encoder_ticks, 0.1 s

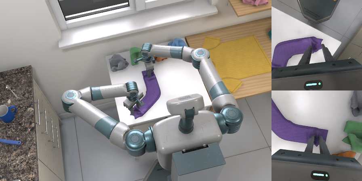R joints 85 4 -96 65 -92 82 -30, 691 38 804, 0 0 -100, 100 2 0, 21. L joints 91 45 -104 136 81 -80 125, 426 191 828, 0 0 -100, -57 82 0, 45. Torso joints 637. Base. Camera -485 254 2536, 52 -5 -85, -22 -97 -8
3014,2099,960,2791,1001,2984,1704,21,3081,2565,869,3590,2965,1134,3474,45,637,0,0,2048

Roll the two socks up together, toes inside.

3007,2098,957,2786,997,2978,1702,21,3081,2565,869,3590,2965,1134,3474,45,637,0,0,2048
